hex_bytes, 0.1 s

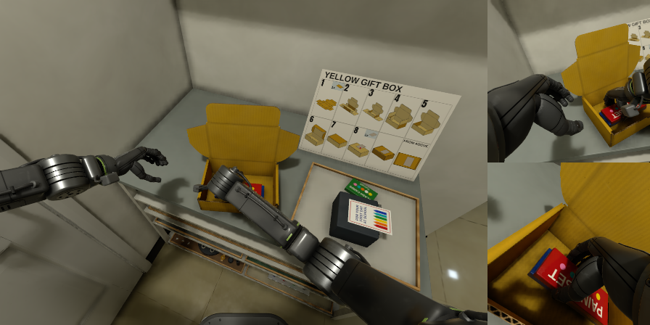R -49 626 396, 0 100 0, 8 0 100, 50, tips 13 7 105, 18 69 105, 4 70 105, -10 70 102, -23 66 91. L -217 461 344, 54 84 9, -14 19 -97, 35, tips 13 -15 105, 18 -63 105, 3 -63 105, -10 -64 102, -23 -66 92. Base. Camera 1421, 0 78 63, 100 0 0

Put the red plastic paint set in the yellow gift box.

8087FD7FD8008008008EC8008008008008008008008008008008008008008008008008008008008008008F1800800800800800800800800800800800800800800800800800800
